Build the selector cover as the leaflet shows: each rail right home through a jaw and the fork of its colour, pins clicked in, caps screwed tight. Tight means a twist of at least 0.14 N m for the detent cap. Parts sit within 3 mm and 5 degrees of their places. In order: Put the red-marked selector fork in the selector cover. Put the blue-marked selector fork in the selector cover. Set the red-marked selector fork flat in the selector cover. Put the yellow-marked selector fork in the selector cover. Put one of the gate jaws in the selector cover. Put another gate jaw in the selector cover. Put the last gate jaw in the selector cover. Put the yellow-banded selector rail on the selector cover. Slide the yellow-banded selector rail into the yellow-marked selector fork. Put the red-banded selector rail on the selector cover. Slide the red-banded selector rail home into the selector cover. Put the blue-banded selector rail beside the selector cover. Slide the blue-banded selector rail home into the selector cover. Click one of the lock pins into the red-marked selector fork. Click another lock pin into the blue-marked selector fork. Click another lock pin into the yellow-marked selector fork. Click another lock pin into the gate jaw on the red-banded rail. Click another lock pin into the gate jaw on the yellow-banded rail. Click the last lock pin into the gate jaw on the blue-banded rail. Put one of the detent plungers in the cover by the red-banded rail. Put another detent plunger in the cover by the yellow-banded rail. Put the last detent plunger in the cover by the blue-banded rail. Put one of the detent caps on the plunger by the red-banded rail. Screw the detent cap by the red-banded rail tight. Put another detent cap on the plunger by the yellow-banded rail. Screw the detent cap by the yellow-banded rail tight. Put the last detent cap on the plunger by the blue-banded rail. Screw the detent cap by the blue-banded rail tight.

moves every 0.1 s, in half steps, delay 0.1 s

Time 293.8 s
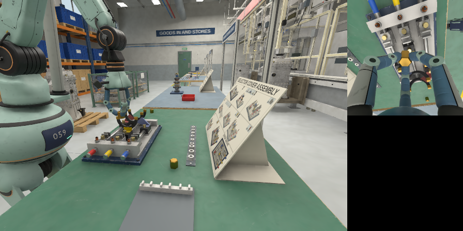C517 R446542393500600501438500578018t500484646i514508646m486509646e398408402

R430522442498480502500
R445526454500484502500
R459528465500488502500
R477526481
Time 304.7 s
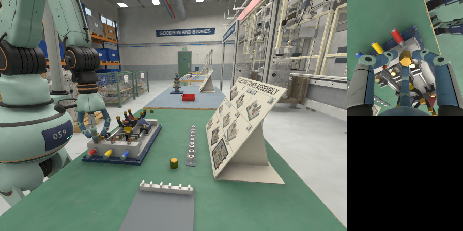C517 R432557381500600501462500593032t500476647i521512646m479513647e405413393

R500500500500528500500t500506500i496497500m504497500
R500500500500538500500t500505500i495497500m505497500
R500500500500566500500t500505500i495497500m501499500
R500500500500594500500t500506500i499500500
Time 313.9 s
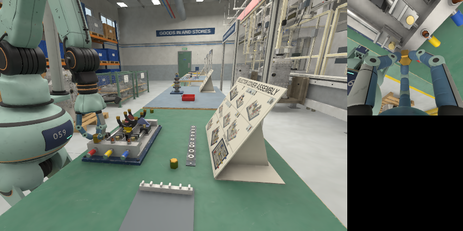C517 R432557382501600501479501402018t500483646i516507646m485507646e405413393

R502498496500612500500
R502498496500610500500i470486479m530486480
R500498496500610500500
R500498496500612500500
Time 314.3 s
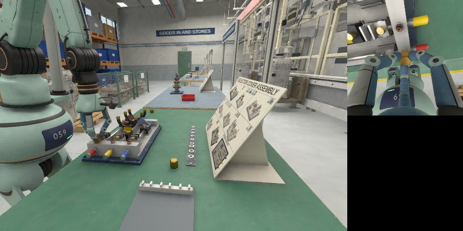C517 R432557382500600501414501449018t500484646i515508646m484507647e406413393

R500498496500606500500
R500498496500588500500i471484479m531487479
R500498496500564500500
R500498496500536500500
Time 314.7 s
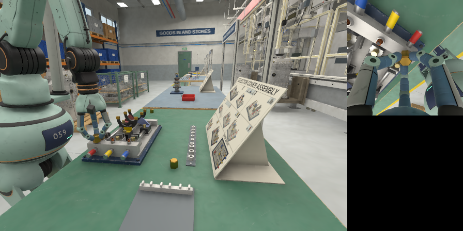C517 R433557382501600501402500518018t500484646i515508646m484507647e406413393

hold
hold
R500498498498506500500t500518490i478487486m525489485
R500498500498512500500t500506497i492495496m509496496
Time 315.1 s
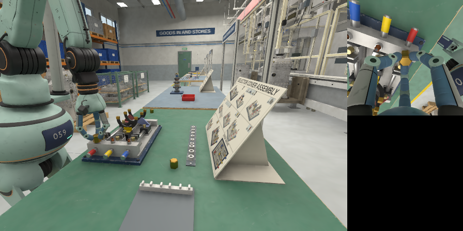C517 R433557382500600501404500528018t500484646i515509646m484507647e406413393

R500498500500498500500t500499500i501500500m499500500
R500498500500476500500t500497500i502502500m497501500
R500500500500442498500t500496500i503502500m496502500
R500500500500410498500t500493500i505503499m496504499
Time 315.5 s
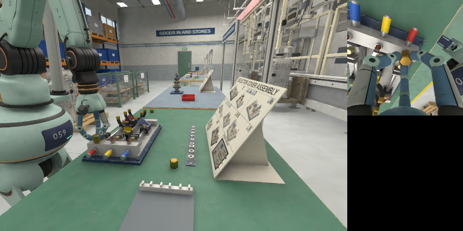C517 R433557382501600501402500519024t500481646i517510647m481508647e405413393

R500500500498398500500t500495501m497504500
R500500500498394500500t500497500i502501500m499502500
R500500500500396500500m500501500
R500500500500396500500
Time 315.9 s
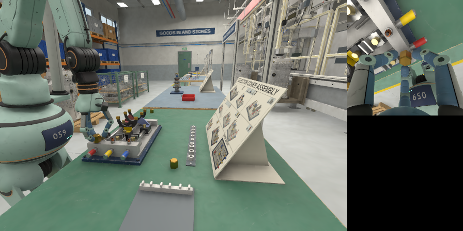C517 R433557382501600500416501446033t500476646i521512646m478512647e405413393

R500500500500398500500
R500500500500398500500
R500500500500394498500
R500498500500396498500
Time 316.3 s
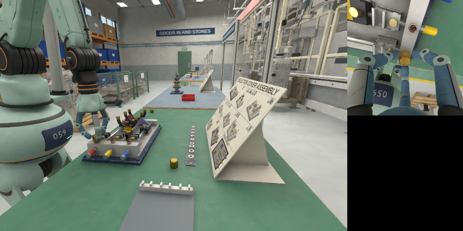C517 R433557382501600501478501403033t500475646i521512646m479512647e405413393

R500498500498396500500
R500500500498394500500
R500500500500394500500
R500500500500394500500
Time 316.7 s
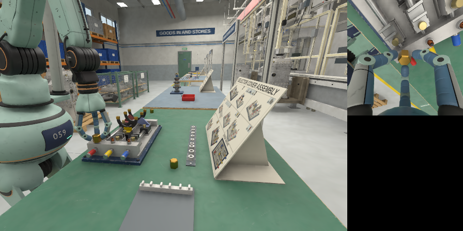C517 R433557382501600500553500415033t500475646i521512646m479512647e405413393

R500500500500394500500
R500500500500396500500
R500500500498396500500
R500500500498396500500
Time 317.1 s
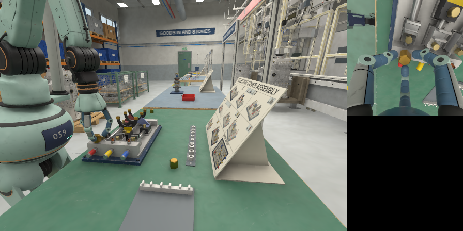C517 R433557382501600501597499478033t500475646i521512646m479512647e405413393

R500500500500396500500
R500500500500398500500
R500500500500396500500
R500500500500396500500
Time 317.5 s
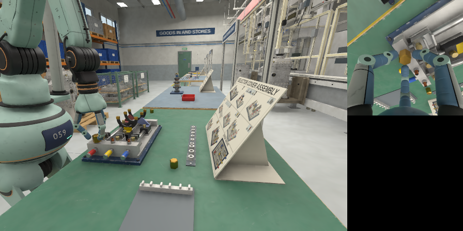C517 R433557382501600501585499553033t500475646i521512646m479512647e405413393

R500500500498396500500
R500500500498394498500
R500500500500396498500
R500500500500398500500
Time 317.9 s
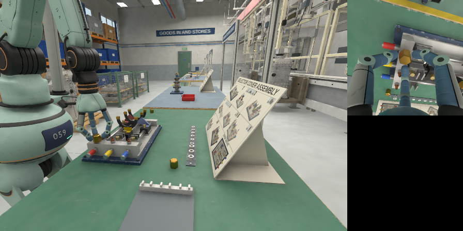C517 R433557382501600501523499597033t500475646i521512646m479512647e405413393

R500500500498410500500
R500500500498430500500
R500500500500462500500
R500500500500488500500
